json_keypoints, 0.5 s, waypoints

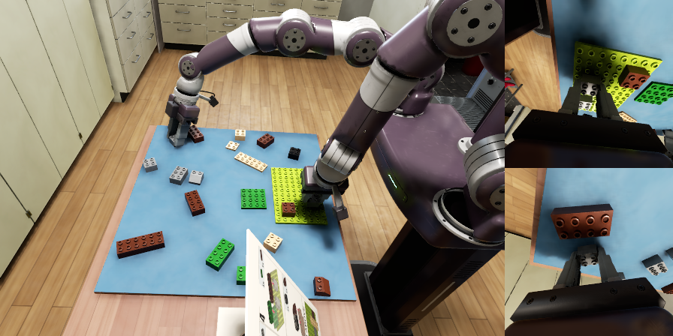R 683 -192 907, 27 21 -94, -63 78 -1, 34. L 302 29 922, 0 -34 -94, 100 1 0, 30. Base. Camera 495 541 1495, -5 -72 -69, -100 0 7
{"right": {"points": [650.9, -217.4, 1019.8, 700.3, -213.4, 907.2, 666.2, -171.3, 906.8]}, "left": {"points": [301.2, 70.3, 1034.3, 326.8, 29.3, 921.6, 276.5, 28.6, 921.7]}, "base": [0.0, 0.0, 0.000]}

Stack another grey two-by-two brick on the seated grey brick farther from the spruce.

{"right": {"points": [651.4, -217.7, 1019.7, 696.5, -208.5, 907.1, 670.9, -176.8, 906.8]}, "left": {"points": [301.3, 69.7, 1027.3, 322.0, 28.7, 914.6, 281.4, 28.0, 914.6]}, "base": [-0.1, -0.1, 0.000]}
